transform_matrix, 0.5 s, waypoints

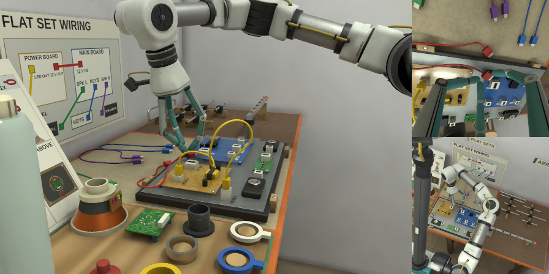R 594 15 803, -12 -28 -95, -26 -92 31, 21, tips 0 -7 199, 31 18 200, -6 4 200. Base. Camera 315 671 1042, 32 -90 -29, -94 -34 1
matrix: 0.958 -0.259 -0.122 0.594 -0.284 -0.916 -0.285 0.015 -0.038 0.308 -0.951 0.803; gripper: 0.021; thumb: 0.000 -0.007 0.199; index: 0.031 0.018 0.200; middle: -0.006 0.004 0.200
base: 0.000 0.000 0.000

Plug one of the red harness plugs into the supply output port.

matrix: 0.950 -0.311 -0.014 0.590 -0.300 -0.905 -0.302 0.009 0.081 0.291 -0.953 0.786; gripper: 0.020; index: 0.031 0.018 0.199; middle: -0.005 0.003 0.200
